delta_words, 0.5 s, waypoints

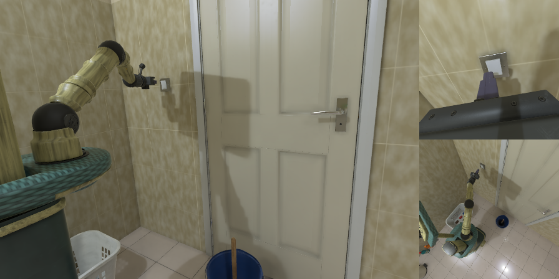R -343 -68 1472, 37 4 93, 93 0 -37, 0. Camera 1143, -1 21 98, 100 5 0

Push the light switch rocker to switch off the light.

R right 32 down 4 away 54 tipaway 0
